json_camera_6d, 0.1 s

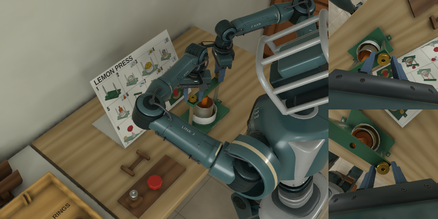R 217 -138 1492, -1 68 73, -18 -72 67, 41. L 107 -43 1401, 0 68 74, -100 3 -3, 41. Base. Camera 2033, 1 -68 -73
{"right": {"position": [0.217, -0.138, 1.492], "rotation": [-0.984, 0.123, -0.125, -0.175, -0.719, 0.672], "gripper": 0.041}, "left": {"position": [0.107, -0.043, 1.401], "rotation": [0.041, 0.735, -0.677, -0.999, 0.031, -0.027], "gripper": 0.041}, "base": [0.000, 0.000, 0.000]}

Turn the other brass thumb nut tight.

{"right": {"position": [0.216, -0.138, 1.492], "rotation": [-0.795, 0.439, -0.419, -0.607, -0.583, 0.540], "gripper": 0.041}, "left": {"position": [0.107, -0.043, 1.401], "rotation": [0.490, 0.641, -0.591, -0.872, 0.359, -0.333], "gripper": 0.041}, "base": [0.000, 0.000, 0.000]}
